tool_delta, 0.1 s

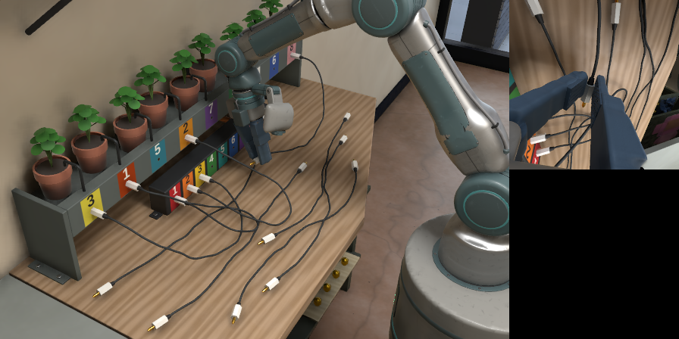R 25 810 1177, 24 95 -18, 66 -30 -69, 11. Base. Camera 886, 0 58 81, 100 -1 0

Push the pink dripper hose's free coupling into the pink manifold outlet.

R540531476499491530489 B500500500
